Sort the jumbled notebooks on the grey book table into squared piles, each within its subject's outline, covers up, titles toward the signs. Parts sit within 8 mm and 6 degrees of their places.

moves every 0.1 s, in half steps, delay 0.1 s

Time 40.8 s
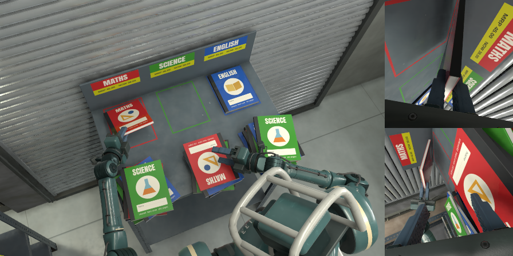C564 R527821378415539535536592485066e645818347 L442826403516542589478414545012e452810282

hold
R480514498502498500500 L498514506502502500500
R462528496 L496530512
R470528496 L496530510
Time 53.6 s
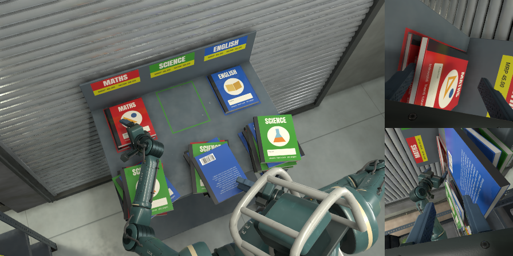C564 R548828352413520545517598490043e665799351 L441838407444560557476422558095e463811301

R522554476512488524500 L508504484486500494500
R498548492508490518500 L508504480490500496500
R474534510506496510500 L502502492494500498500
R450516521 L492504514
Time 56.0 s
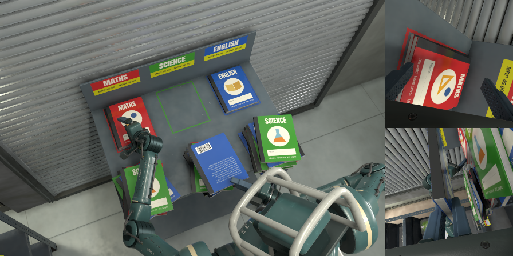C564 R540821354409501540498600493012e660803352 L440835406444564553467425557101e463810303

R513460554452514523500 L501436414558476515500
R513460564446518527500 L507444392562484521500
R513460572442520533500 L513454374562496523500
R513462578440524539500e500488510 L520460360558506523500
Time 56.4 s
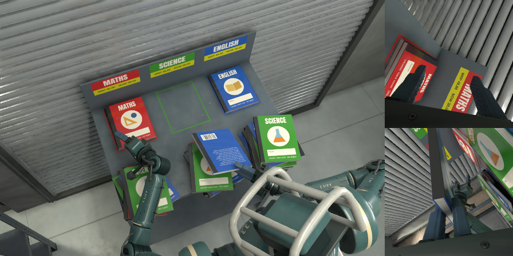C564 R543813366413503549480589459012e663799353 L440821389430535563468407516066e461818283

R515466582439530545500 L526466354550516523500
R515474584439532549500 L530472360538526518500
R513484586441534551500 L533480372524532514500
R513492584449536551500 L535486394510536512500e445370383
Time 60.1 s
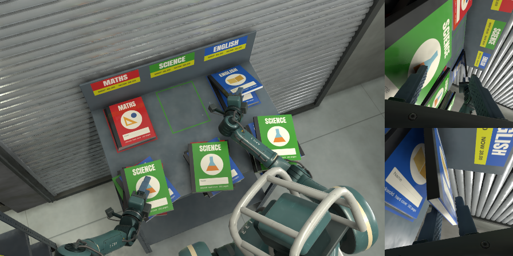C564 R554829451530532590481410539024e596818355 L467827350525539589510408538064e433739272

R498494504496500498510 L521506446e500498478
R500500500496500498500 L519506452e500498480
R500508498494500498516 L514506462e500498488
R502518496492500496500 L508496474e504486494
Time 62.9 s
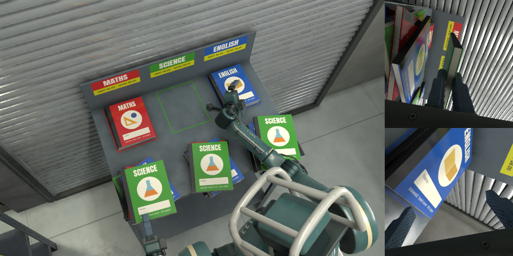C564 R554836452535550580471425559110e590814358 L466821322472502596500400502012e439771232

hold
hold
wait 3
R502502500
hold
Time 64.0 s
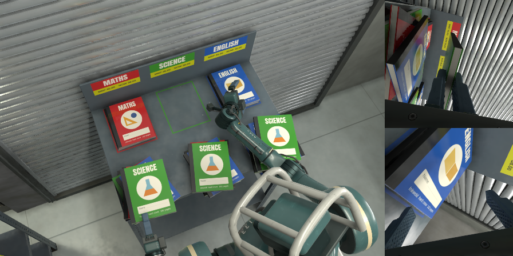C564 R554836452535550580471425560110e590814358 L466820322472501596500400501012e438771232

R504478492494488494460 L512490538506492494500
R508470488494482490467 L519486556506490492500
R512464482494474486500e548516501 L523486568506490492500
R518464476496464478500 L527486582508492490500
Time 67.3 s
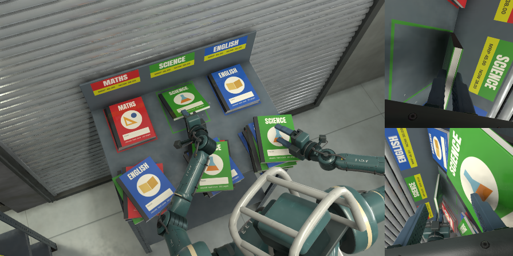C564 R585826403434539565528592473066e683769342 L497833426463544582483410541012e489818312

R512506472 L500498500500500500515
R518506456 L498496502498500498500
R523506448 L498494504496500498510
R521506454 L500500502494500498500
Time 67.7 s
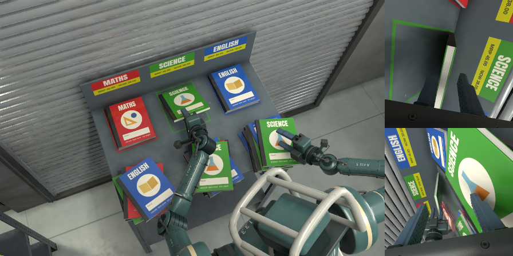C564 R588826398434538565527592473065e684766341 L497834427463545582482411541028e489818313

R514504466 L502510498494500498516
R508492478 L502518496496500498500
R512484478500500500492 L502520498494500498520
R528484456508504506500 L500520500490500496500
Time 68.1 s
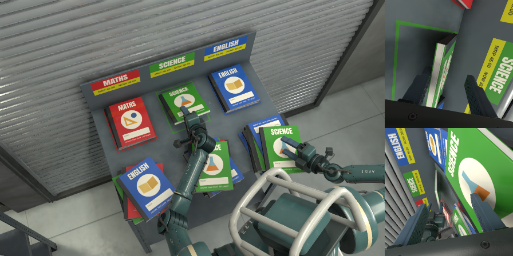C564 R591826391435538565527592473066e685760339 L497835426464548580481413544053e490817313

R545490427516508514478 L500520500486500494519
R553500407522510520500 L498520502484500494500
R559512397524512522481 L498520506484500492520
R551532413524512522500 L498514508488500494500
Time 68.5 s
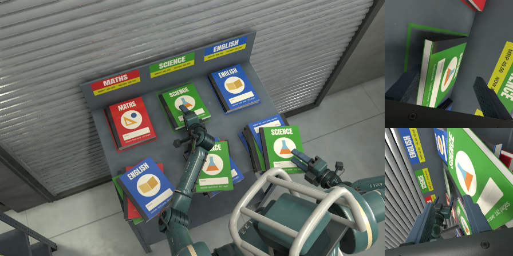C564 R599824377435526572518597481043e685754338 L497840427466557575477418552081e491816315

R533550442524510522500 L498502506494500498520
R512556474520508518500 L498502500492500498500
R496550500514506510500 L502504494486500494500
R480532526506504504500 L504508492480500490500
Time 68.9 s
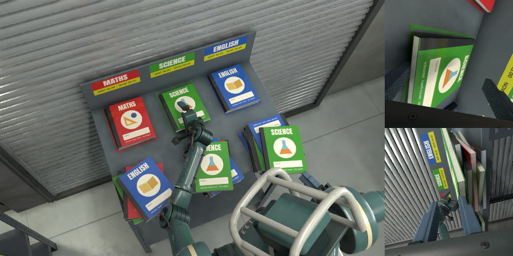C564 R607833364439504579502600497030e685773336 L496842428468563570475423558110e491814318

R467514546502502502470 L502512492474500488500
R470502544 L500508502480500492500
R482500526 L494504514490500496500
R492500510 L492502520
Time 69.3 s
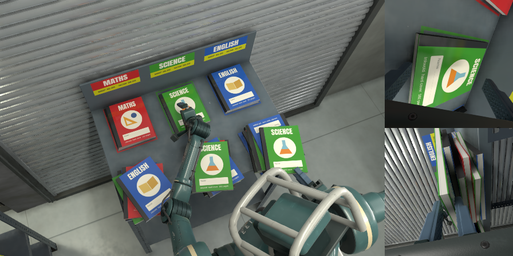C564 R601837371440500580500600500015e683781336 L497843427473575560470434569110e493810322

R496500504 L492500520
R500492502 L494498514
R500480500
R496460504
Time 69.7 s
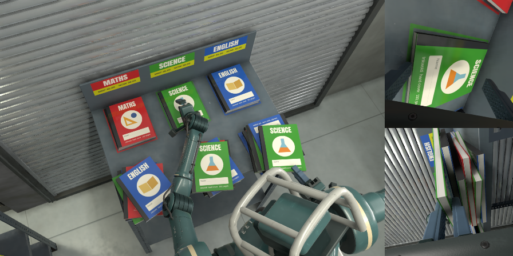C564 R600837372440501580500600499012e683781337 L495844431473577559469436570110e494806325

R492438510
R488428516
R486430520
R488452514
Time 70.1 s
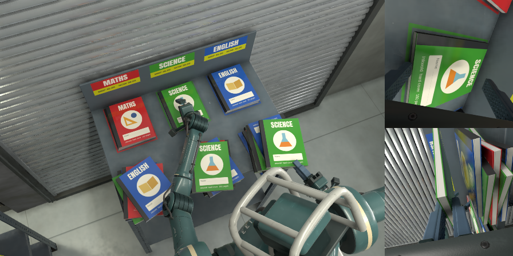C564 R599826374440501580500600499012e684772338 L495844431473576559469436570110e494806325

R494478506
hold
hold
R480498512504504498500 L506478484498506484460
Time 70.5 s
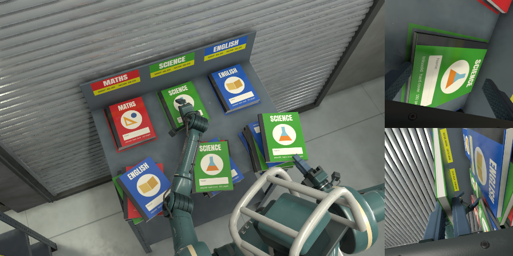C564 R597819376440501580500600499012e685768338 L495844431473576559469435570110e494806325

R458498524506508494500 L514454464496516470460
R438494533506512490500 L525448440504528466460
R426496541506512488500e466584522 L537452418514536468500
R415496549502510486500 L543460400524540478500
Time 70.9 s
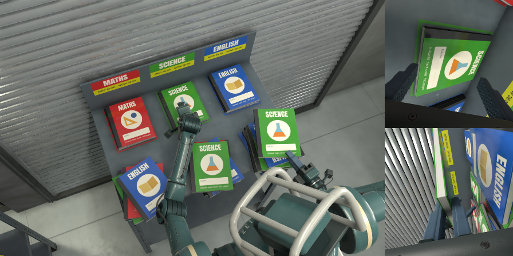C564 R589819381445502583505600501012e682778339 L498836424493579561467441573088e487811319

R407498553498506486500 L549464391534540490500
R399500557494502484500 L555474381542534500500
R391500563490498482500 L559480375546528511500
R385502567486492484500 L559490379544522518500
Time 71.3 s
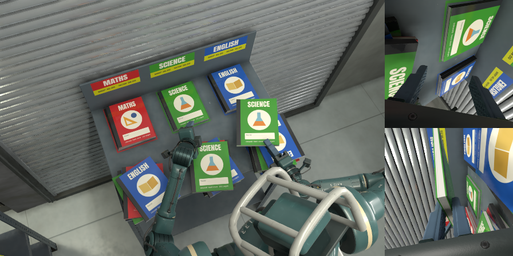C564 R569819393450509586516599499012e670796347 L508828401519562576481427565066e478825294

R383504567484488486500e403528569 L555496389538514524500e508528368
R381506569482484490500e403508573 L549504409530508524500e525522390
R381506567478480496500 L541510432522504524500
R387508565476480504500 L524510464512502516500
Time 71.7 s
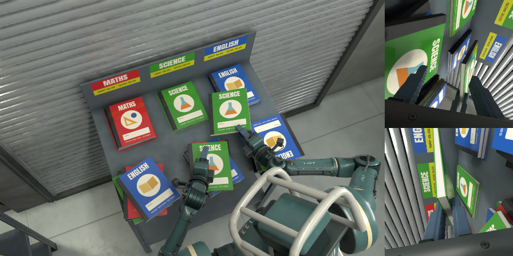C564 R544820407445526579528595488012e650803361 L520827377520543588500410543066e479831266

R393510563476480510500 L508504488
R403514559478482518500
R411516555480486524500
R427520545482490526500
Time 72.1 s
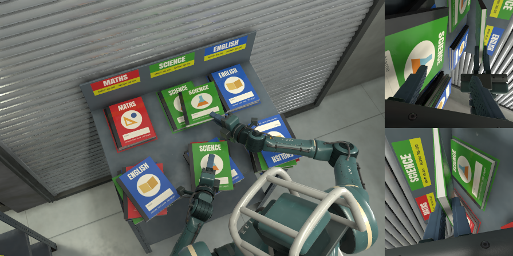C564 R521823420432536564525593475012e632801371 L523828373517539590507408538066e481832260

R444522537486492524500
R470516524494496514500
hold
R502500502500500502500
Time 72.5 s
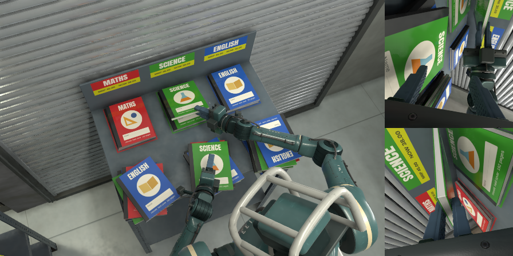C564 R508827428423531555513593466012e621802372 L523828373518539590507408539066e481832260

hold
hold
R498516508
R496530514
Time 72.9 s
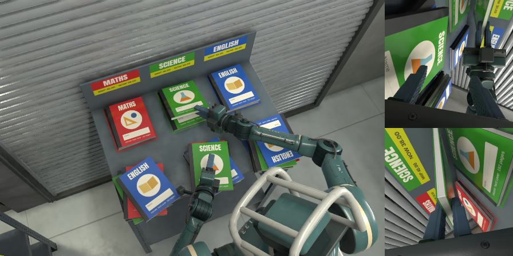C564 R508827428423531555513593466012e621802372 L523828373518539590507408539066e481832260

R496530510
R498518504498502500512
hold
R500500500500500500514
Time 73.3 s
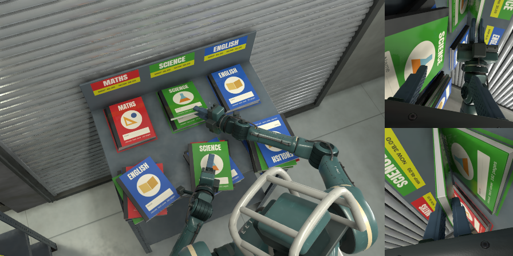C564 R507833430423532555513593465014e618804371 L523828373518539590507408539066e481832260

R500500502496500498500
R500500502492500498510
R502510498488500496500
R502522496486500496516
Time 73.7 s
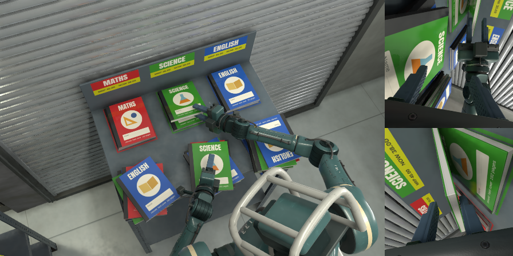C564 R507833431423534554514592462037e618802373 L523828373518539590507408539066e481832260

R502526496484500494500
R500528496484500494520
R500518500488500496500
R500510498492500496518
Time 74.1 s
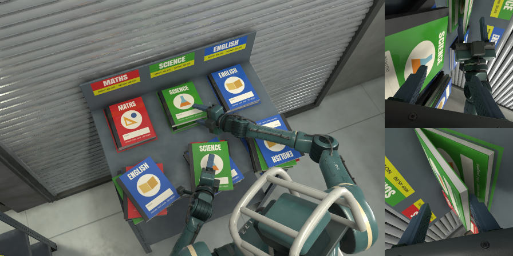C564 R508838430425543550517586453062e617798375 L523828373518539590507408539066e481832260

R504502492492500496500
R506502482488500496500
R508502478
R506500482
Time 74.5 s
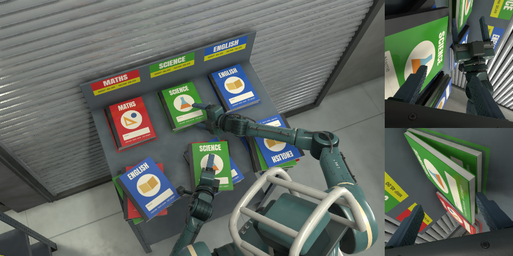C564 R508839428426548547520582446080e617795377 L523828373518539590507408539066e481832260

R500502504
R490500526
R490500524 L500500500
hold
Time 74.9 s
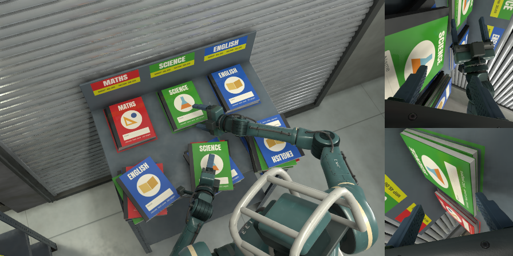C564 R508839428426549546520581445080e617794377 L523828373518539590507408539066e481832260

hold
hold
R520476492506490510486 L504514514
R540452484514478520500 L508528524
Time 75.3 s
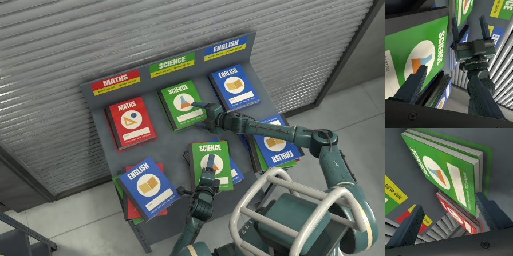C564 R508839429425548546520582446080e616793378 L523828373518539590507408539066e481832260

R564436479520474528500 L508528518
R576430471520476534500 L502522504
R590432463520482536500 L498512488
R603440455520488538500 L496506474
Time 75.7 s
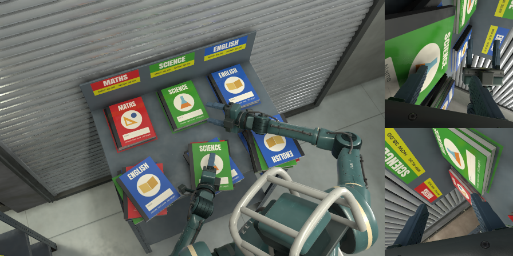C564 R522825424410525537509591460066e635792375 L524833376518539591507408538064e483833261

R613454451520498534500 L496506460
R615468453518508526500 L495506452
R609482455514516514500 L494506458
R598494459512518504500 L496506470
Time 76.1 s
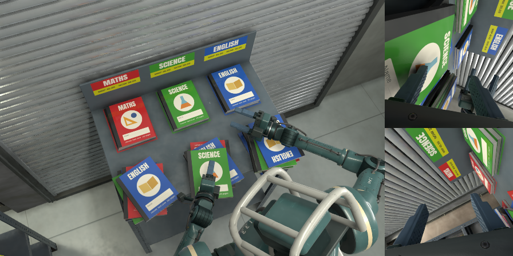C564 R546816414408500539489596473066e657801357 L523833367518538591507408538065e481831254

R598502461508522496500 L496502478
R598508463504524484500 L496492484
R598516463502526472500 L494484482500498500492
R596522465498526462500 L485484448512498498500
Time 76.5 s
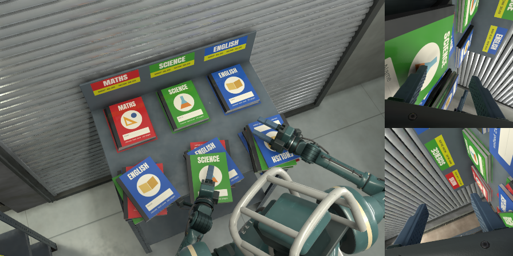C564 R566816405415505553492598480066e671804334 L522832363518539590507408538066e480830249

R594528469495524454500e543466418 L473492408524500496481
R576528479493520454500e533464450 L469500392530500494500
R558532489490514460500e522466480 L471510396530500494482
R540526498492508472500 L477530416530500494500
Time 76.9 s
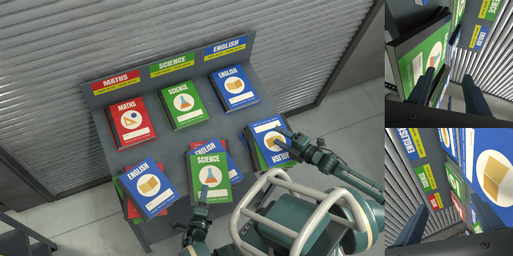C564 R584821399430531564520595476066e681797318 L517831345518523596504403522040e480820226

R518512500496504486500 L485550440530500494500
R504502500 L492556470524500496500
L500550500516500496500
L506534528510500498500
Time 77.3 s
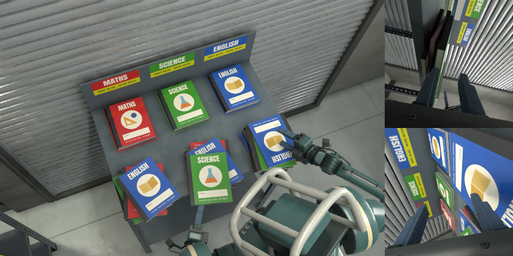C564 R587824399435539565528592473066e683794318 L514841334519504598500400504030e499813209

L509514548504500500470
L507504548
L506500532
L504500514
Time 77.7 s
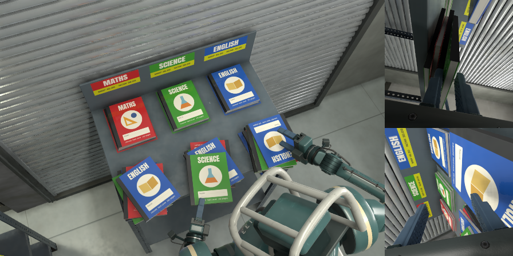C564 R587824399435539565528592473066e683794318 L516844343519500598500400500015e502820217

L502500504
L500494500
L500482500
L500460504
